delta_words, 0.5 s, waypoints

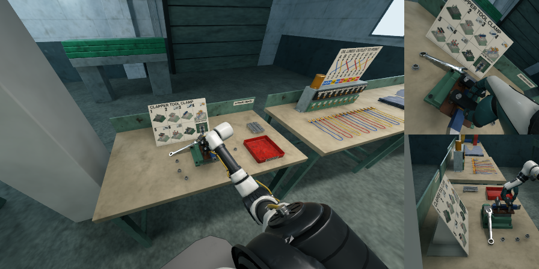R 52 580 568, 0 100 0, -29 0 96, 23, tips 15 27 124, 24 65 125, 6 65 125, -9 40 59, -21 40 53. Base. Camera 1568, 0 65 76, 100 0 0

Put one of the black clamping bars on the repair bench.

R right 19 up 39 near 22 tipaway 0 close 15t502519494i499490497m499490496r499502497l500501499
